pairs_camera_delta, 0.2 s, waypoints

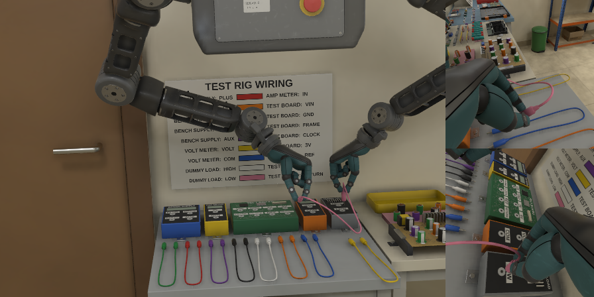R 327 106 1684, 4 97 22, -92 -5 38, 0, tips 15 38 124, 16 56 125, 6 44 64, -10 42 56. L 188 116 1534, 6 95 -29, -100 5 -4, 0, tips 15 -37 125, 16 -58 126, 7 -44 63, -10 -42 56. Base. Camera 610, -4 -97 -23

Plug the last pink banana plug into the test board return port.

R: position x=-2 y=+8 z=+1 rotation rx=-1.2 ry=-0.2 rz=+1.2 thumb thumb_x=+1 thumb_y=+6 thumb_z=-2 index index_x=+1 index_y=-6 index_z=-2 middle middle_x=+0 middle_y=+0 middle_z=+0 ring ring_x=+0 ring_y=+0 ring_z=+1 | L: position x=+0 y=+0 z=+0 thumb thumb_x=+1 thumb_y=-13 thumb_z=-4 index index_x=+2 index_y=+13 index_z=-4 middle middle_x=+0 middle_y=+0 middle_z=+0 ring ring_x=+0 ring_y=+0 ring_z=+0 | base forward=+0 left=+0 turn_left=+0.0
